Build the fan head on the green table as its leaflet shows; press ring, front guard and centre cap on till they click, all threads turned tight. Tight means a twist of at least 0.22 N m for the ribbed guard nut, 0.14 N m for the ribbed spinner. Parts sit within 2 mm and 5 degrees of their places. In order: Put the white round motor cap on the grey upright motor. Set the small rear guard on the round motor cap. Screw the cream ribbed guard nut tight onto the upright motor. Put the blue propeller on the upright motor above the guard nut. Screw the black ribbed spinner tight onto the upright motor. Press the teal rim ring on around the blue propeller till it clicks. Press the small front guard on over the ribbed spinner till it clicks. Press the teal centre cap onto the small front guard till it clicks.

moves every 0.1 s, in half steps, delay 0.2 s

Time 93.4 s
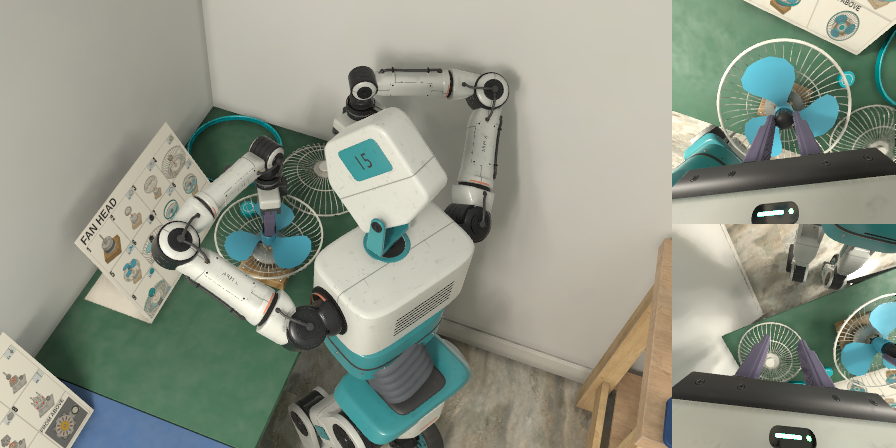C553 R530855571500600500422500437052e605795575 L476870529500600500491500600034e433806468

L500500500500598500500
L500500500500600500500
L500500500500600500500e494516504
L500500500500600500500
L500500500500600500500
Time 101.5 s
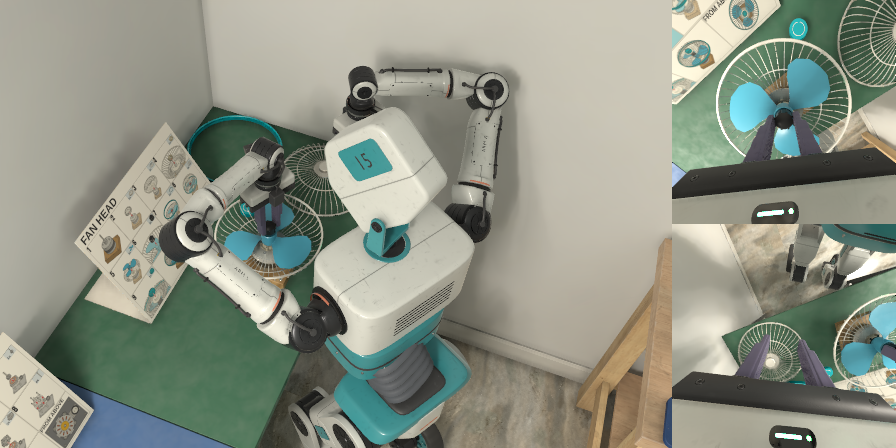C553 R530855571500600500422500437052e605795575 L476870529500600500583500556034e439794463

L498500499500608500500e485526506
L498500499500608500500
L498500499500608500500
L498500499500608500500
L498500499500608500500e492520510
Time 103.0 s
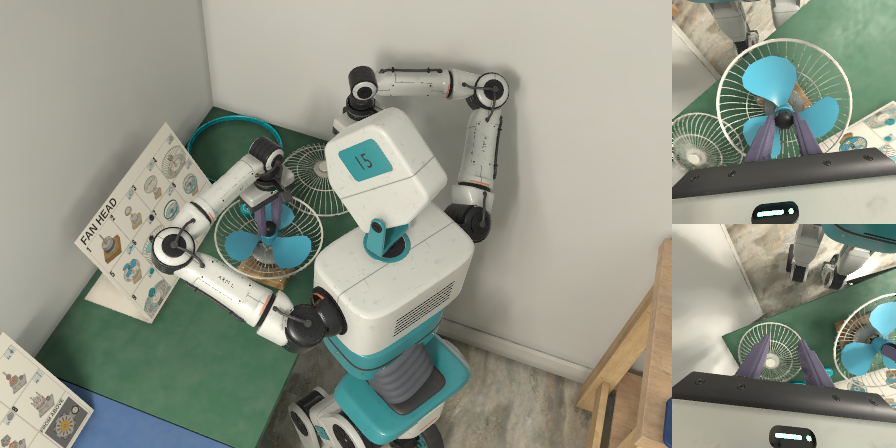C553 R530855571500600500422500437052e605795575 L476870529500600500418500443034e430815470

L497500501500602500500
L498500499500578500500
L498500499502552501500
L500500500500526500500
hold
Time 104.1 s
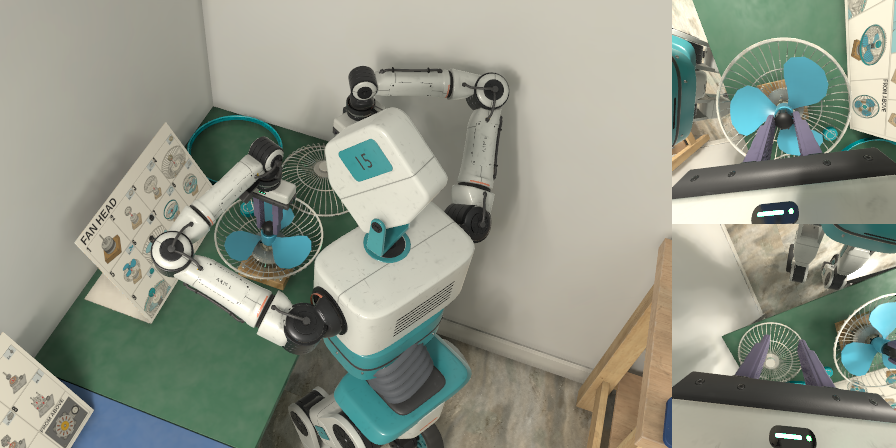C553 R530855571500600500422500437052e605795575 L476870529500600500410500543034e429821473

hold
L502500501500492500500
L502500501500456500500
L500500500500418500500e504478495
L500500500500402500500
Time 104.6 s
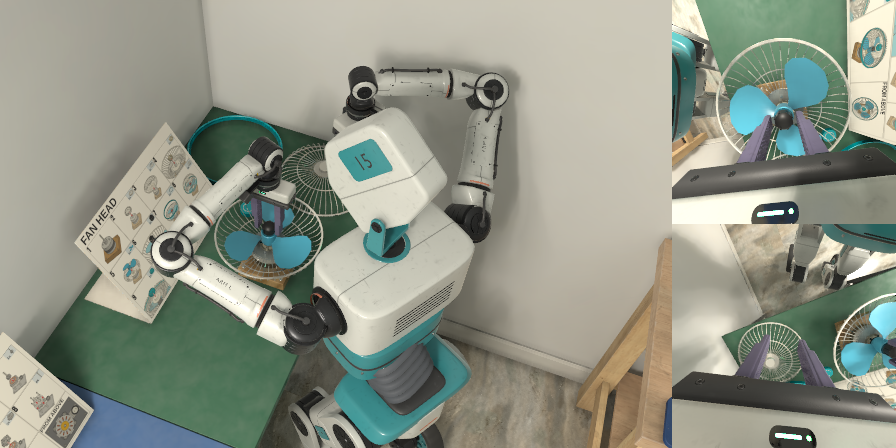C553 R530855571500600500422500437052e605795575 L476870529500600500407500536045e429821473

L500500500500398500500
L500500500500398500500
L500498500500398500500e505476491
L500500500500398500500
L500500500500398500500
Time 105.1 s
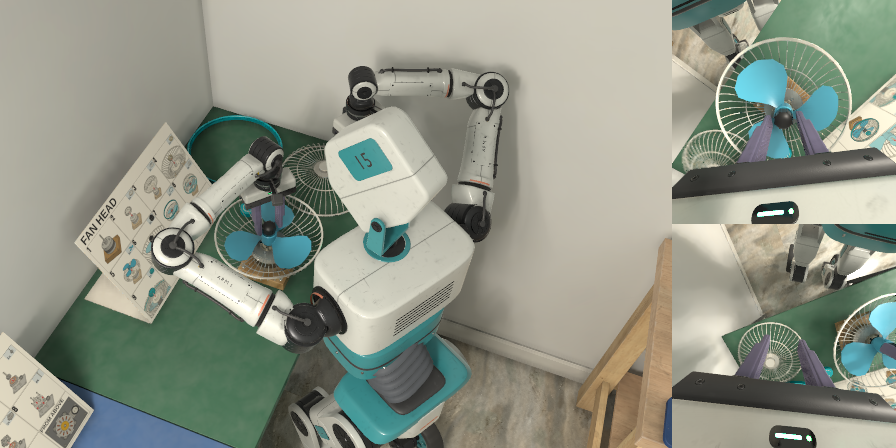C553 R530855571500600500422500437052e605795575 L476870529500600500416500446045e430816471

L500500500500398500500e507478492
L502500501500398500500
L500500500500398500500
L500500500502398501500e506478489
L500500500502398501500
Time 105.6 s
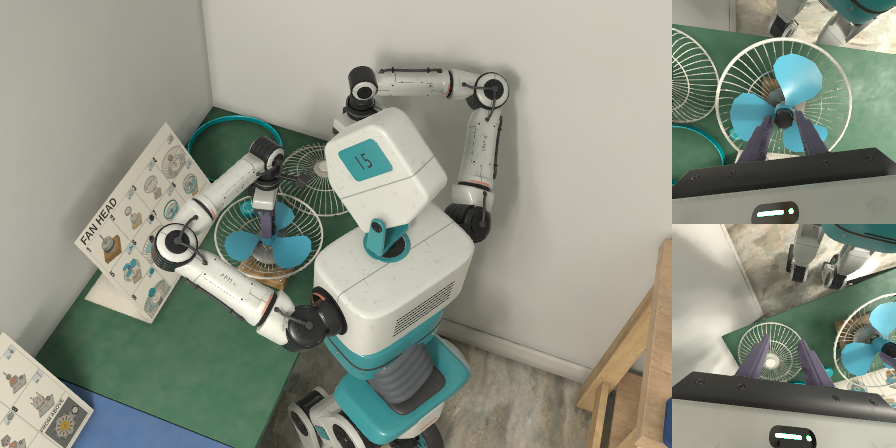C553 R530855571500600500422500437052e605795575 L476870529500600499498499400045e432810469

L502498501501398498500
L500500500501398498500e510474489
L498500499500398500500
L500498500500398500500
L500500500500398500500
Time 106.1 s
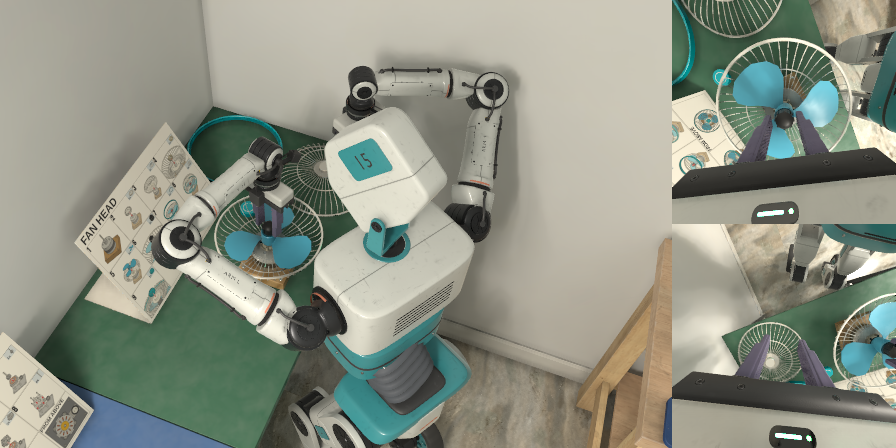C553 R530855571500600500422500437052e605795575 L476870529500600500582500443045e434804466

L500500500500398500500e518470491
L500500500500400500500
L500500500500400500500
L500500500500398500500
L500500500499398502500e523468493
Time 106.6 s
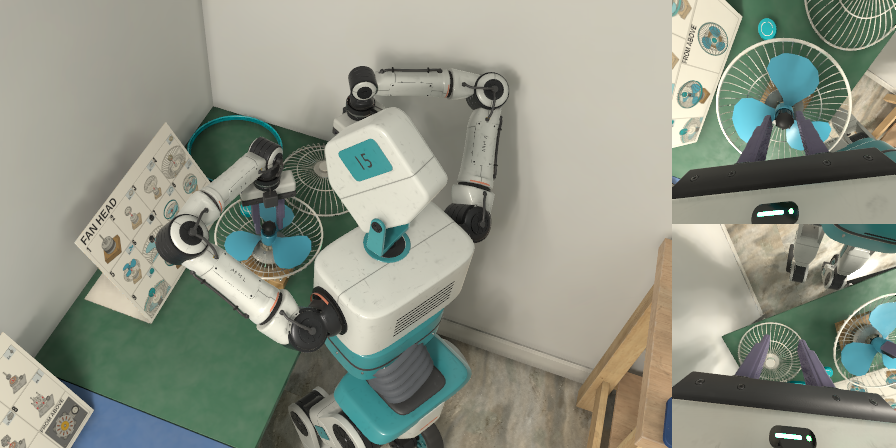C553 R530855571500600500422500437052e605795575 L476870529500600500596500527045e438796464

L500500500499398502500
L500500500500398500500
L500500500500398500500
L500500500500398500500e534466493
L500498500500406500500
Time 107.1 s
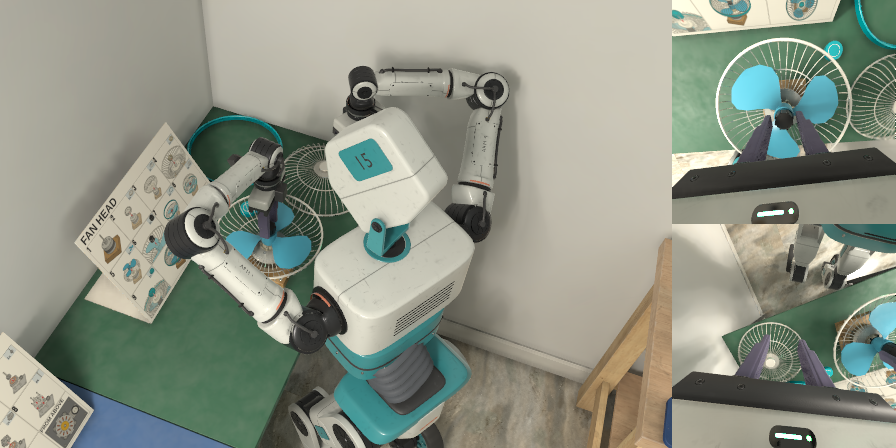C553 R530855571500600500422500437052e605795575 L476870529500600500530500595045e444789462

L500498500500442500500
hold
L500502500500498500500
L500500500500500500460
L501500498499500502460
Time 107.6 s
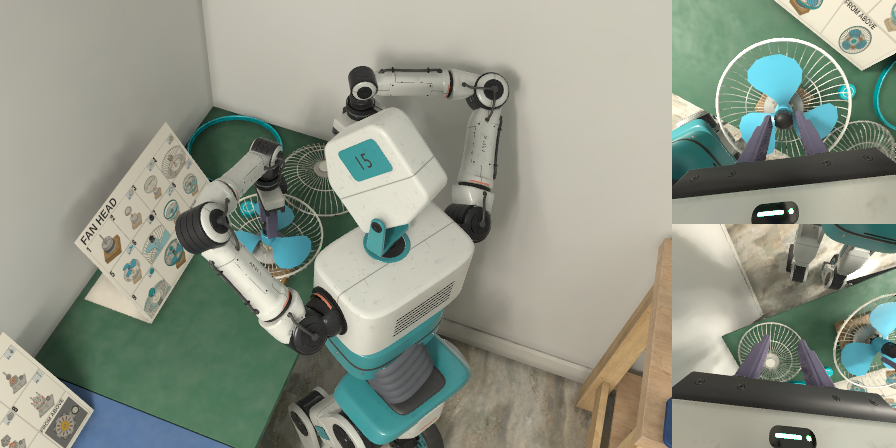C553 R530855571500600500422500437052e605795575 L476870529500600500466500594045e450783461

L500500500500502500460
L500500500500502500500
L500500500500500500461
hold
L500500500500508500500
L500500500500546500500
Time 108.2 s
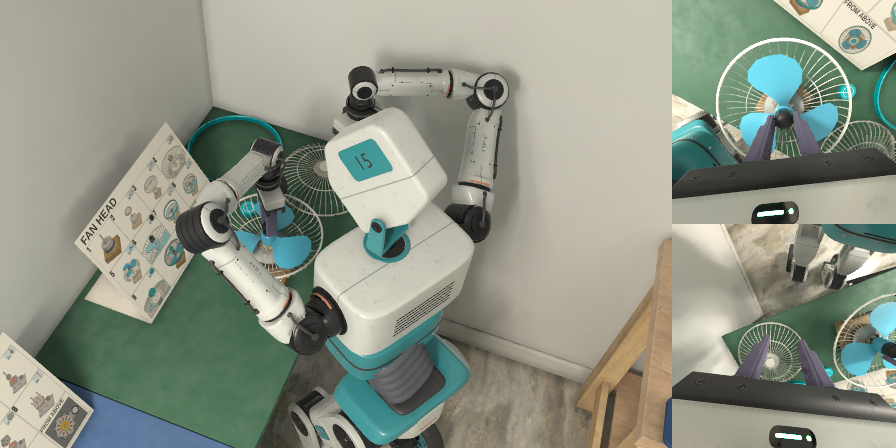C553 R530855571500600500422500437052e605795575 L476870529500600500466500594034e450783461

L500500500500586500500
L500500500500604500500
L500500500500608500500
L500500500500608500500e475528506
L500500500500606500500
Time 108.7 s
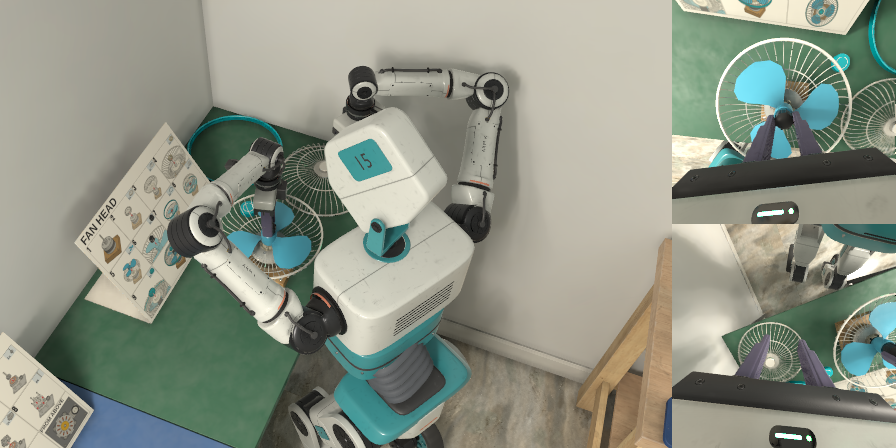C553 R530855571500600500422500437052e605795575 L476870529500600500521500598034e444788462

L500500500500606500500
L500500500500608500500
L500500500500608500500e483526507
L498500499500608500500
L498500499500608500500
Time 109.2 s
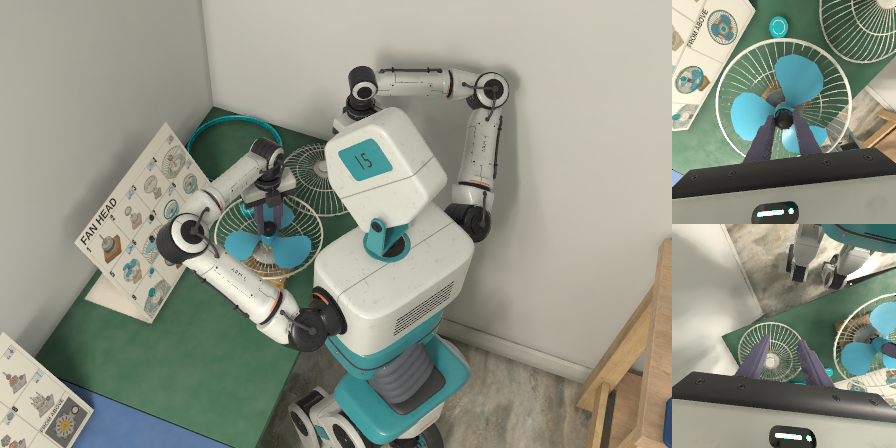C553 R530855571500600500422500437052e605795575 L476870529500600500595500532034e438797464

L498500499500606500500
L498500499500606500500e489522507
L498500499500608500500
L498500499500608500500
L498500499500608500500e493522508
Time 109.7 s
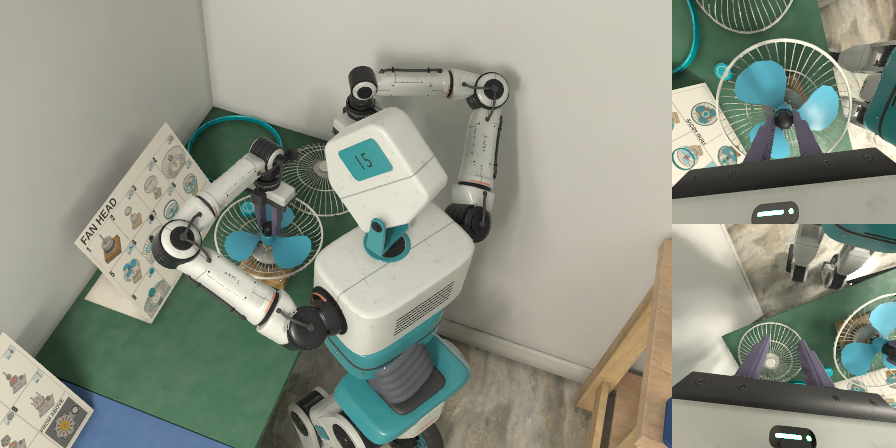C553 R530855571500600500422500437052e605795575 L476870529500600500576500435034e434804467

L498500499500606500500
L498500499500606500500
L498500499499608502500
L498500499499608502500e495518509
L497500501500608500500
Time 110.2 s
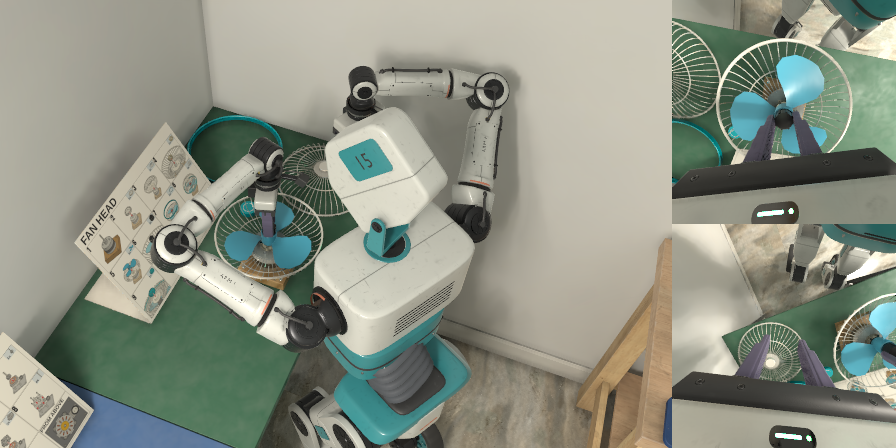C553 R530855571500600500422500437052e605795575 L476870529500600500483500401034e431811469

L497500501500608500500
L497500501499608502500e497516508
L497500501499608502500
L497500501500606500500
L497500501500602500500
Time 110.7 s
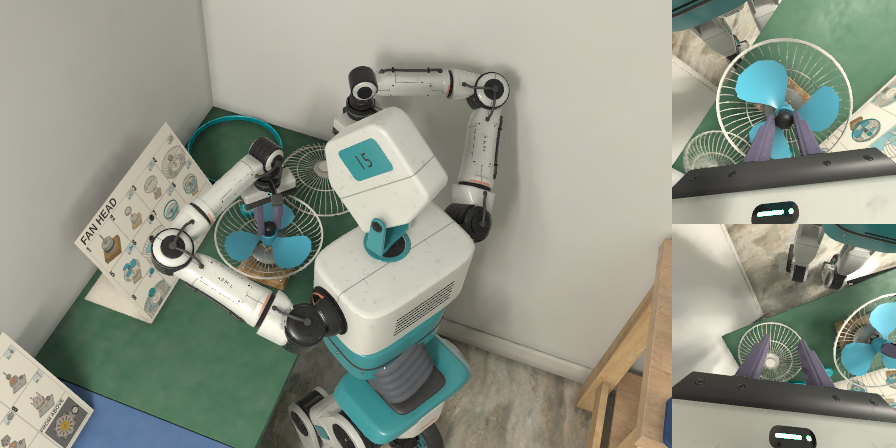C553 R530855571500600500422500437052e605795575 L476870529500600500407500464034e430817471

L497500501499580502500e501506504
L499500502500552500500
L499500502500524500500
hold
hold
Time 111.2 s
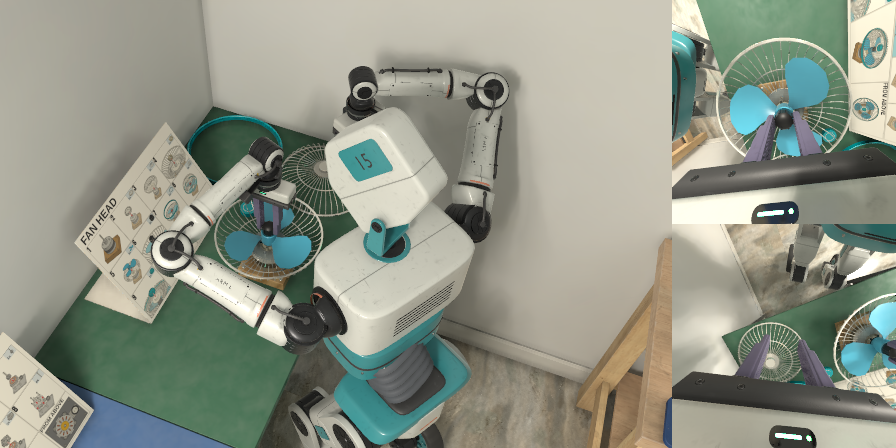C553 R530855571500600500422500437052e605795575 L476871529500600500410501543034e429821473

L499500502502500501511
hold
hold
L500500500
L501500498500492500500
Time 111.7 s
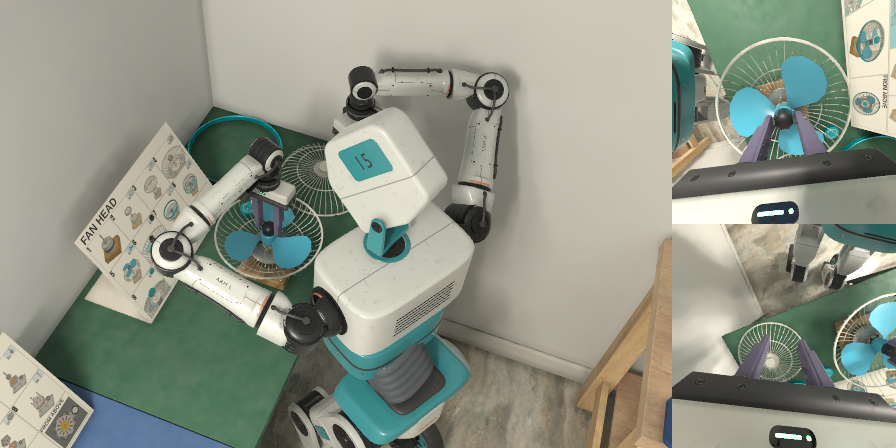C553 R530855571500600500422500437052e605795575 L476871529500600500411500546045e429821473

L500500500500456500500
L500500500500418500500
L500500500500402500500
L500500500500398500500e504478493
L500500500500398500500
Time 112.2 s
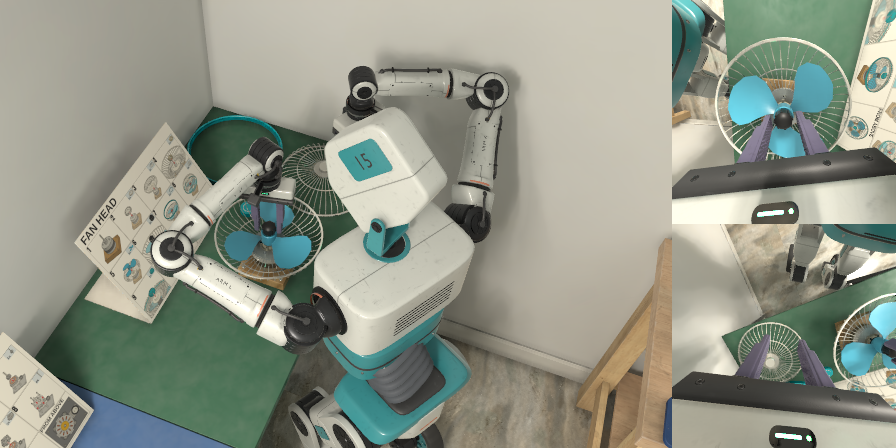C553 R530855571500600500422500437052e605795575 L476871529500600500400500506045e429820472

L502500501500398500500
L500500500500398500500e504478493
L500500500501398498500
L501500498501398498500
L500500500500398500500e507478492
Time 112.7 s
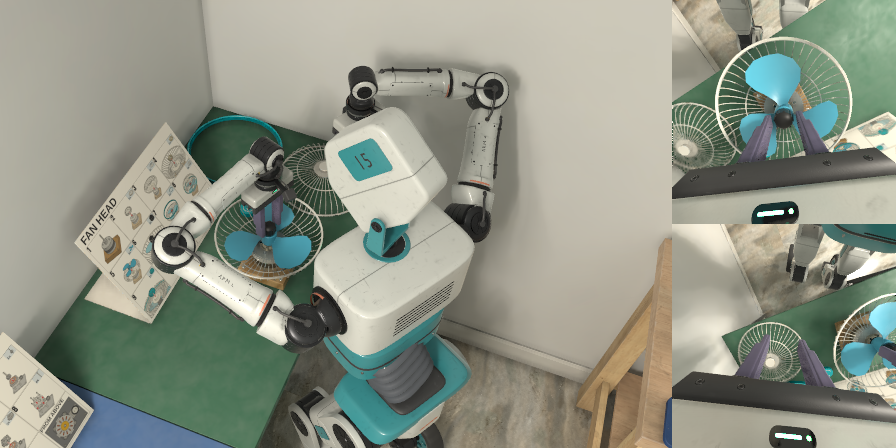C553 R530855571500600500422500437052e605795575 L476871529500600500440500420045e430814470

L500500500500398500500
L502498501500398500500
L500498500500398500500e508476490
L500500500500398500500
L500500500500398500500
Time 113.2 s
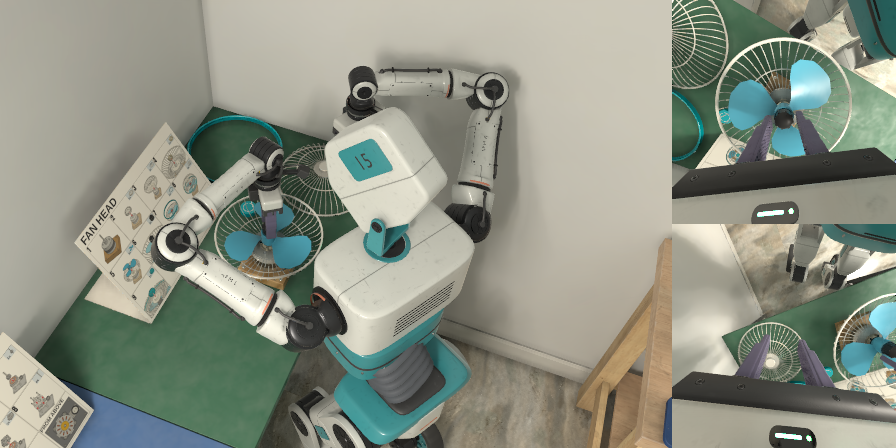C553 R530855571500600500422500437052e605795575 L476871529500600499533499406045e432808468

L500500500502398501500e510474489
L500500500502398501500
L500500500500398500500
L500500500500398500500e513474492
L500500500500400500500
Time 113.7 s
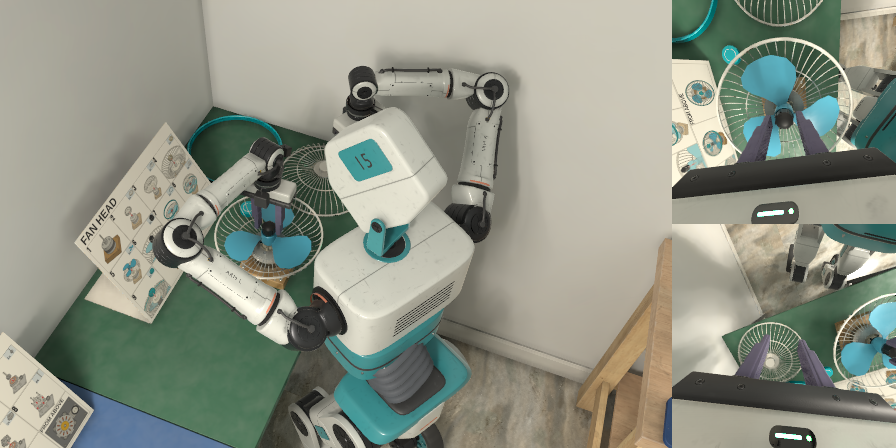C553 R530855571500600500422500437052e605795575 L476871529500600500597500476045e435801466

L500500500500400500500
L500500500500398500500e520470490
L500500500500398500500
L500498500502398501500
L500500500502398501500
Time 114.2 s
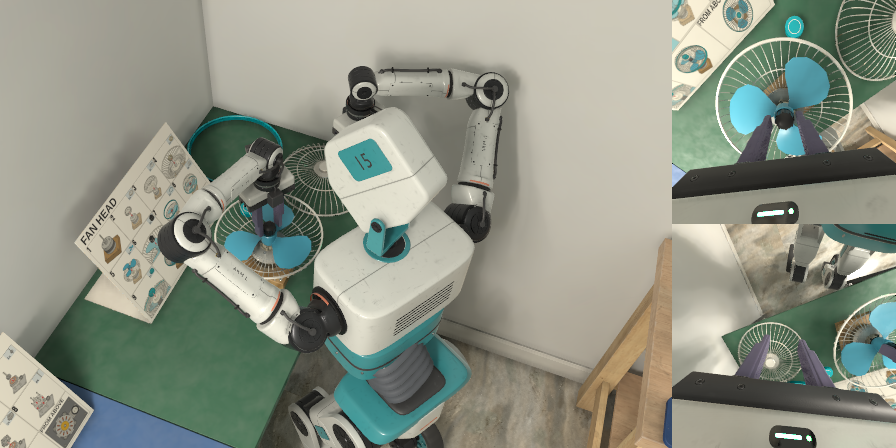C553 R530855571500600500422500437052e605795575 L476871529500600500574500567045e439794464

L500500500500398500500e527468495
L500500500498398499500
L500498500500406500500
L500500500500442500500
L500500500
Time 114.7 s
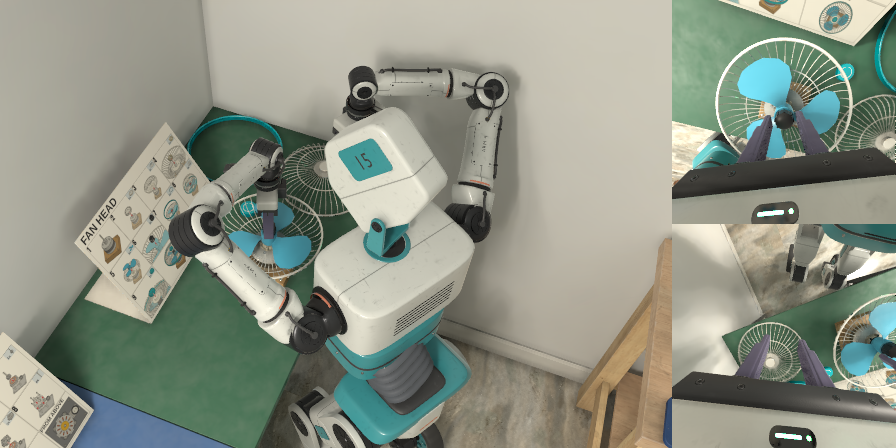C553 R530855571500600500422500437052e605795575 L476871529500600500486500599045e446786462

L500500500500498500500
L500500500500500500460
L500500500500500500460
L500500500500500500460
hold
L500500500500500500490
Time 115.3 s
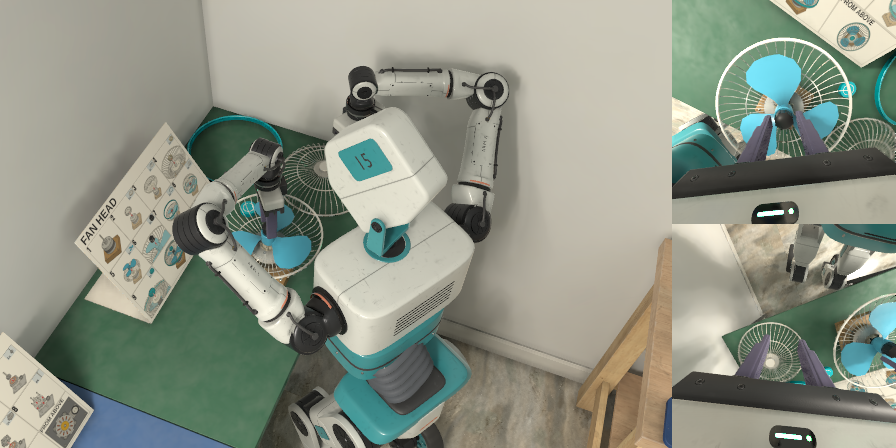C553 R530855571500600500422500437052e605795575 L476870529500600500470500595045e448784461

L500500500500500500490
L500500500500508500490
L500500500500546500500
L500500500500586500500
L500500500500604500500e475528506
